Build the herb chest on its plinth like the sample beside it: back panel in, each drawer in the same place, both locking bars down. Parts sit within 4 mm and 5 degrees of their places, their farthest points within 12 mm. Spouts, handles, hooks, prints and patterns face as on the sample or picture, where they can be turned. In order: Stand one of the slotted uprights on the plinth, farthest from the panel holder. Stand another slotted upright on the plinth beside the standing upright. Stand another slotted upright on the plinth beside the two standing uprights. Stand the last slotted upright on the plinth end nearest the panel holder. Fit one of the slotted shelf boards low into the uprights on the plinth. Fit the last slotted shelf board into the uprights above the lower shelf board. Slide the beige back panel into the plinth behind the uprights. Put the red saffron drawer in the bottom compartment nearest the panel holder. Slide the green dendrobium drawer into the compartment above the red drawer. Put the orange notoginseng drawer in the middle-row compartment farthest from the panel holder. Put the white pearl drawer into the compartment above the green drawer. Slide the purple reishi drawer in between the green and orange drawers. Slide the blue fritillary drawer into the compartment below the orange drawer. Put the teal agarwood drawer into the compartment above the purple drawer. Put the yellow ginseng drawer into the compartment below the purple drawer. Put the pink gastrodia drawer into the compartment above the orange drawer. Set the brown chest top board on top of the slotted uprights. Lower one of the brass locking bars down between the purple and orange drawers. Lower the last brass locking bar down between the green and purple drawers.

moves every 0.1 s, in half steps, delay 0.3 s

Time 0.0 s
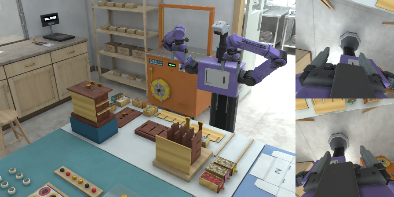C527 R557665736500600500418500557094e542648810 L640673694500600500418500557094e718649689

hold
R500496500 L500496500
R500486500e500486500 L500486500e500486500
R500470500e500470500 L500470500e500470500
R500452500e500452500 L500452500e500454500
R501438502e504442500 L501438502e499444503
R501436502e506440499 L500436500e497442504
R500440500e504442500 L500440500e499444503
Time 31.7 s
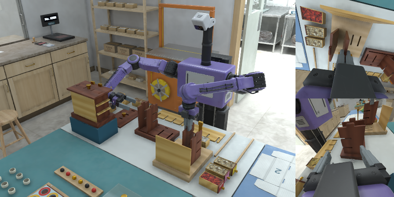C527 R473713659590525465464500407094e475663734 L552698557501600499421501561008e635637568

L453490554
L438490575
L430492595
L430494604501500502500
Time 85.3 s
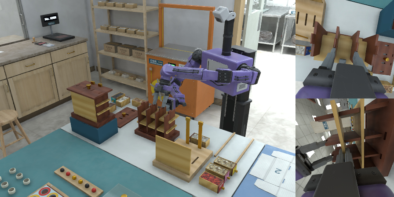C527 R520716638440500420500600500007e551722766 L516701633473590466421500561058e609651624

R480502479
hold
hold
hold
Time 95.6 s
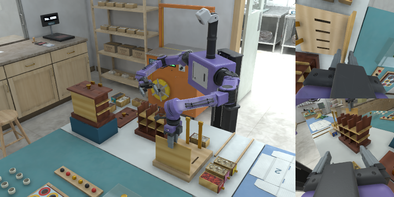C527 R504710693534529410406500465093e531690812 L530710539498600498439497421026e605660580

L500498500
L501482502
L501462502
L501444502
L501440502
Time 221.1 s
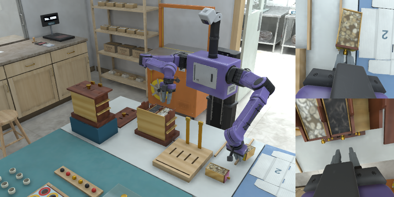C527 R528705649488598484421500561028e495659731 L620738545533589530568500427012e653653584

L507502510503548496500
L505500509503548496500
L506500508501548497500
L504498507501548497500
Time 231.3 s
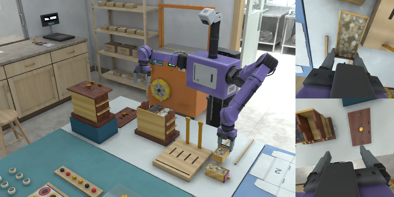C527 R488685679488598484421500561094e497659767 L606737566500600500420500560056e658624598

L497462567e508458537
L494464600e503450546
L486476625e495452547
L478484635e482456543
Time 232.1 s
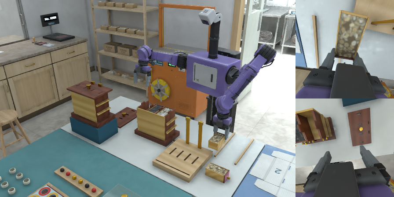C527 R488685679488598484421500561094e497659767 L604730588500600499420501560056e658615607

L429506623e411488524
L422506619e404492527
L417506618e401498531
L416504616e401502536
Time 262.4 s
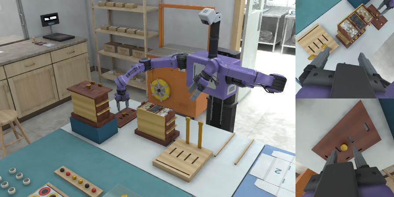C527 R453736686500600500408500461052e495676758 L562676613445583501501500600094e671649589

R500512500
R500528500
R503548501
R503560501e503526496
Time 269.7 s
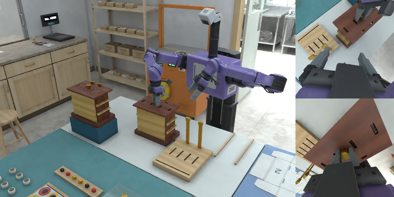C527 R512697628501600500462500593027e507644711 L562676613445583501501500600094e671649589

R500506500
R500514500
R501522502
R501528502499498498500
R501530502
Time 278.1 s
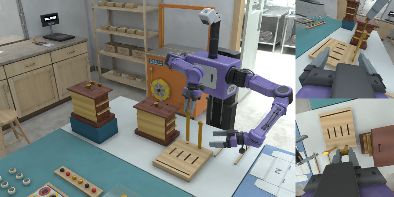C527 R556689589480595474421500561025e540645683 L583712555410524536538501593094e686669593

R484382565
R480384567
R473388570
R467392576e472450559
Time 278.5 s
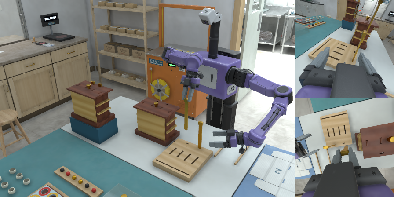C527 R554672597480594474421500561025e536636689 L583712555410524536538501593094e686669593

R452408581498500501500e458462567
R436426585e447472575
R418454590498500501500e434484586
R408474593e426496592
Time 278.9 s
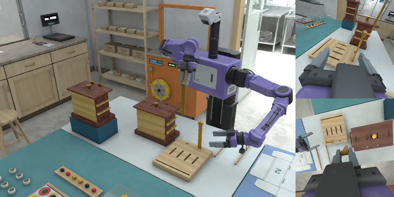C527 R550654609480594474421500561025e532626698 L583712555410524536538501593094e686669593

R402494594498500501500e423510594
R402506594e425520595
R405518590e430530595
R409524586e439534590
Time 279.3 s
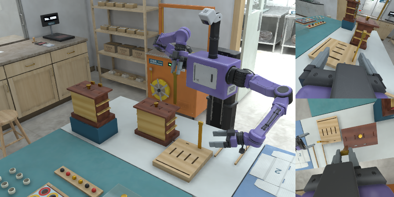C527 R538644623480594472421501561025e522622712 L583712555410524536538501593094e686670593

R424522571e453532574
R442518553
R467512531
hold
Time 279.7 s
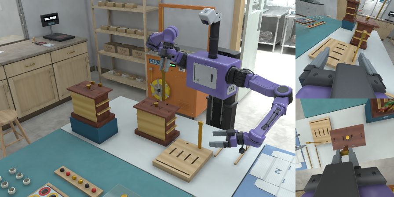C527 R522646638479594471421501561025e509626728 L583712555410524536538501593094e686669593

hold
hold
hold
hold
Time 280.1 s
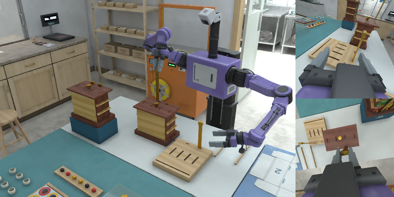C527 R514649645479594472421501561025e505630735 L583712555410524536538501593094e686669593

hold
R503508501499500503500
R503516501
R503524501
R501524502
R501518502
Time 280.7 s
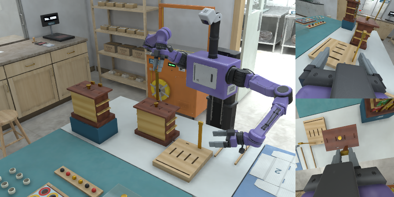C527 R514649645479594472421501561025e505630735 L583712555410524536538501593094e686669593

hold
hold
hold
hold
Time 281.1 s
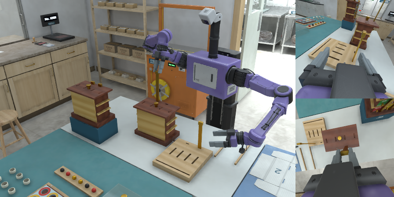C527 R515651645477593470421500561025e504631736 L583712556410524536538501593094e686669593

R498508496
R496498497
R496488497
R499480498
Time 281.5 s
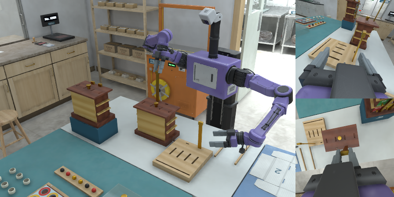C527 R515651645477593470421500561025e504631736 L583712555410524536538501593094e686669593

hold
R504486503
Re498506496
hold
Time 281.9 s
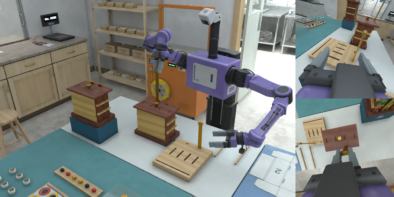C527 R514650645479594472421500561025e505630736 L583712555410524536538500593094e686669593

hold
hold
hold
R501498502
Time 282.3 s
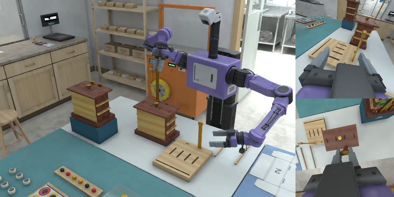C527 R515649645478593472421500561025e505630735 L583712555410524536538501593094e686670593

hold
R498504501
R500514500500498500500
R501522502
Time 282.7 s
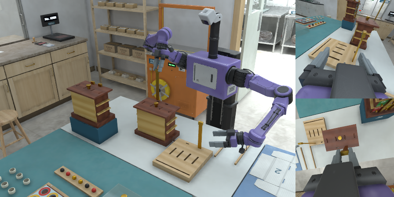C527 R515649645478593472421500561025e505630735 L583712555410524536538501593094e686670593

R501526502
R501520502
hold
hold
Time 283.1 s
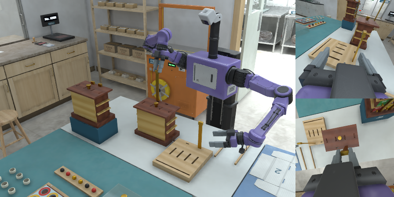C527 R515651645478593471420500560025e505631735 L583712555410524536538501593094e686670593

R501500502
hold
hold
R500516500
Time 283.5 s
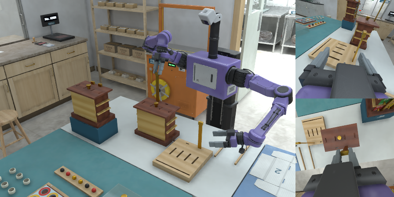C527 R515653645479593471420500560025e504632736 L583712555410524536538501593094e686670593

R500538500
R500570500e479536504
R499594503e474548507
R499610503502500499500e471558506
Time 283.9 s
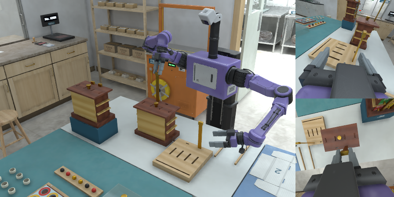C527 R515654645479593471420500560025e504632736 L583712555410524536538501593094e686670593

R501616502
R501616502
R501614502e480556506
R501600502
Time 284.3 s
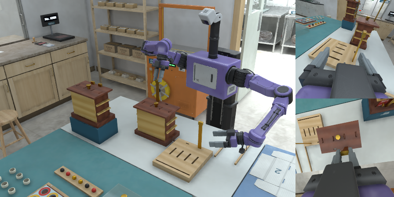C527 R515668645478593471420500560025e500639737 L583712555410524536538501593094e686670593

R501582502
R501560502
R501542502
R501532502
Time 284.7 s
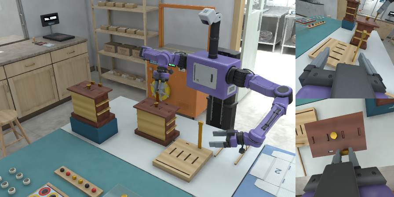C527 R514687645479594472420500560025e496649738 L583712555410524536538501593094e686670593

R500526500
R500518500
hold
R501502502
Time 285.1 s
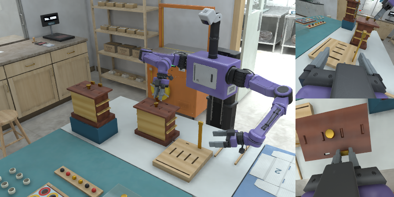C527 R515696645479594472420500560025e496652738 L583712555410524536538501593094e686670593

R501498502
hold
hold
hold
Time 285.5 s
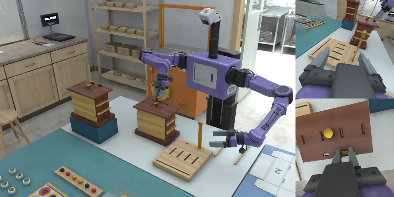C527 R515698645479593472420500560025e495653738 L583712555410524536538501593094e686670593

R500498500500500500520 L499486503502496495500
R500496500 L500474504503492489460
R500480500e501498497 L499456507506484481460
R499462503 L500448509507478474460
R498438510 L499446507509472470485
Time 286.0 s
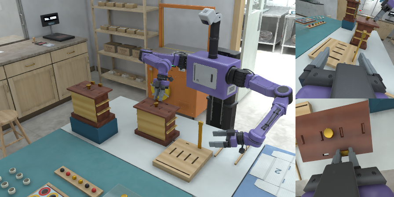C527 R515698645479594472420500560037e495653738 L583712555410525536537500593094e686670593

R496426522500500500540 L497452504508468469500
R487440557500500500540e502480555 L498462501508466469500
R479466590500500500519e497502590 L500472500508466469500
R471492617e498522618 L500478500508466469500
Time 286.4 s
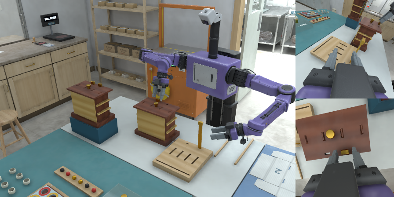C527 R514693645479594472420500560045e496651739 L583704556411536527526492596046e693670597

R469502627e507528630 L498482501511466469500
R472508627e516534631 L498486501511466469500
R475508621 L498488501509466470500
R480508601 L498488501509466470500
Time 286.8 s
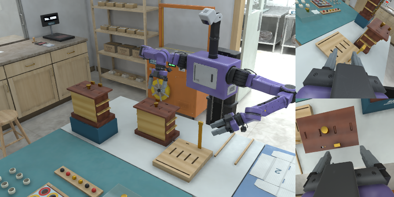C527 R512685657479593471420500560094e496650751 L583699556415550512505484599046e697670601

R485506575 L497486506509464470500
R489504544 L496486509509464470500
L495486512509464470500
R498502505 L492488515509464470500
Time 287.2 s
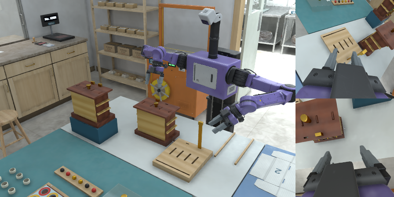C527 R507686678479593471420500560094e499655773 L582696557424564499482480596046e696670600

L489488522509464470500
L482488534507464469500
L477488543505464470500
L471488553505464470500
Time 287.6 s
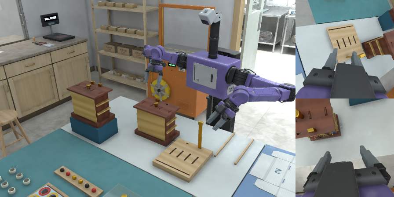C527 R506687683479594472420500560094e502657778 L581694559437577489460480589046e692667597

L470488554505464470500
L468490555507466469500
L469490552505468470500
L473492543504474473500
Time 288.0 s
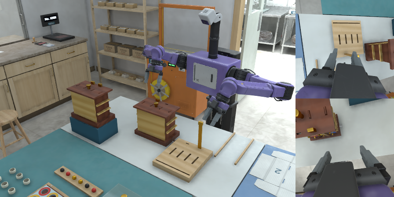C527 R506687683479594472420500560094e502657778 L578692565455587480439486578046e684662592

L481494533503480480500
L489496517501488488500
hold
hold
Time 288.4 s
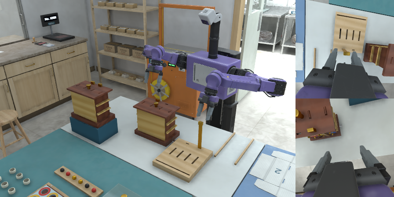C527 R506687683479594472420500560094e502657778 L573690574475594476424496565046e670653587

hold
hold
hold
hold
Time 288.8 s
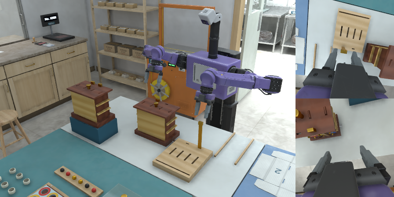C527 R506687683479594472420500560094e502657778 L571690576481595475420500560046e665650587

L501512502
L501526502e503516496
L502544504
L502554504
L501552502
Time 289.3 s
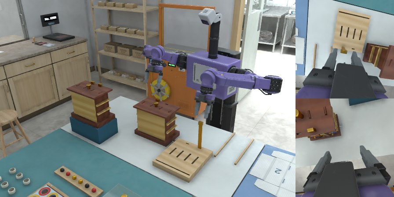C527 R506687683479594472420500560094e502657778 L571691576481595475420500561046e665650587

L501542502
L501524502
hold
hold
